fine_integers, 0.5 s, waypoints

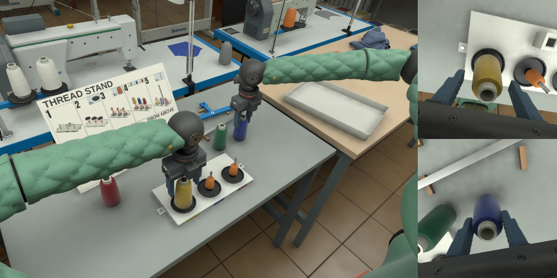R 738 -338 87, 0 0 -100, 0 -100 0, 44. L 587 19 105, 0 0 -100, -1 -100 0, 73. Base. Camera 164 304 745, 57 -48 -67, -59 -80 8
73790,-33821,8697,31390,-17,56,4448,58702,1896,10500,-31392,138,51,7253,0,0,0

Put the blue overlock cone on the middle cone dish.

72003,-30792,19824,31388,-16,46,4140,63052,6343,19071,-31310,93,2428,7253,0,0,4
